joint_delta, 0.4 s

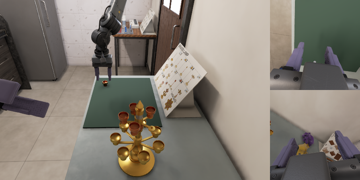R joints -38 12 3 134 -22 -11 -40, 398 -170 430, 89 42 -17, 38 -48 79, 94. L joints 44 71 -123 121 -18 -44 -123, 115 324 158, 0 1 -100, 83 55 0, 52. Torso joints 726. Base. Camera 651 -263 597, -42 72 -55, 85 52 3

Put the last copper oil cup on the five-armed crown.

R500500500501500499500500 L367558507414686599396500 B500500500
